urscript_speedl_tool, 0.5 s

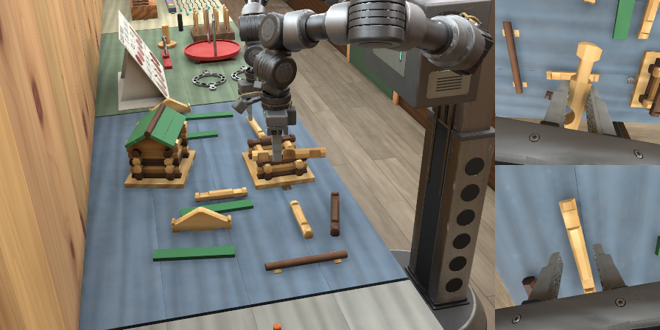R 0 769 1700, 0 100 0, -96 0 -27, 40. L 42 637 1187, 0 100 0, -2 0 100, 22. Base. Camera 838, -2 49 87, 100 4 0

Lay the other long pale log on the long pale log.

speedl(in_tool([-0.035, 0.000, 0.088, -0.01, 0.00, 0.00]), a=5) # right
rq_move(162) # right
speedl(in_tool([0.000, 0.000, 0.000, 0.00, 0.00, 0.00]), a=5) # left
rq_move(255) # left
set_base([0.000, 0.000, 0.000])
